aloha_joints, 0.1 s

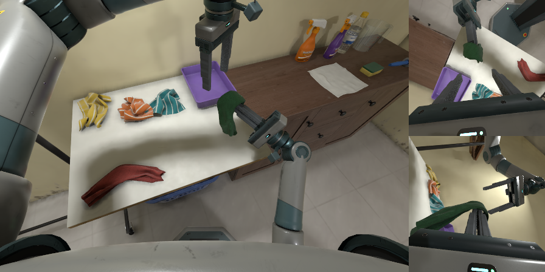R joints -2 -2 10 117 98 -62 -139, 541 -92 1017, 53 78 33, 14 -46 87, 4. L joints 96 11 -81 92 96 -99 -41, 577 -35 1096, 0 -1 -100, -84 55 0, 90. Torso joints 733. Base. Head 0 56. Camera 126 0 1446, 56 0 -83, 0 -100 0
[1.671, 0.195, -1.414, 1.608, 1.675, -1.733, -0.723, 0.70, -0.029, -0.027, 0.182, 2.049, 1.708, -1.078, -2.422, 0.03, 0.733, 0.000, 0.000, 0.000, 0.000, 0.977]

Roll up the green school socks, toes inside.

[1.669, 0.199, -1.416, 1.623, 1.676, -1.731, -0.678, 0.70, -0.030, 0.000, 0.171, 2.077, 1.651, -1.070, -2.211, 0.00, 0.733, 0.000, 0.000, 0.000, 0.001, 0.977]
